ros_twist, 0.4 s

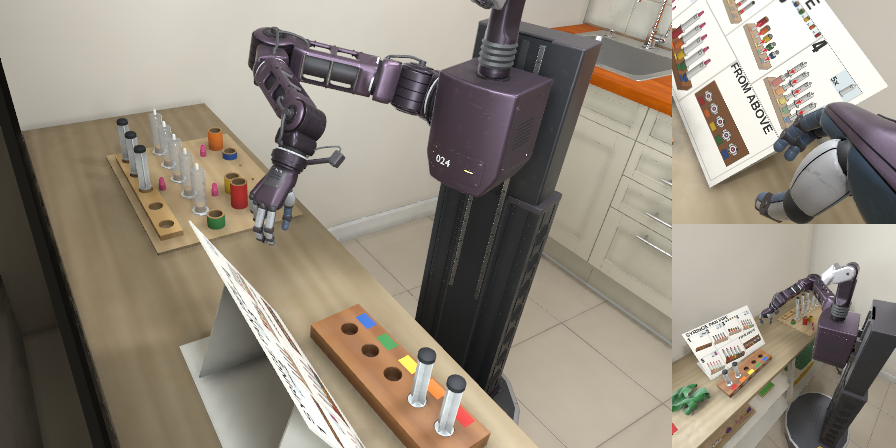R 486 -131 184, 1 1 -100, 98 22 1, 39, tips 13 13 104, 20 65 105, 6 65 105, -9 34 55, -18 33 50. Base. Camera 1028 490 765, -62 -55 -56, -69 72 6

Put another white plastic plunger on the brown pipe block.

twist: {linear: {x: 0.001, y: -0.232, z: 0.006}, angular: {x: 0.00, y: 0.02, z: 0.03}}
gripper: {position: 0.039}
thumb: {thumb_x: 0.000, thumb_y: 0.000, thumb_z: 0.000}
index: {index_x: 0.000, index_y: 0.000, index_z: 0.000}
middle: {middle_x: 0.000, middle_y: 0.000, middle_z: 0.000}
ring: {ring_x: 0.000, ring_y: 0.000, ring_z: 0.000}
little: {little_x: 0.000, little_y: 0.000, little_z: 0.000}
cmd_vel: {linear: {x: 0.000, y: 0.000}, angular: {z: 0.000}}
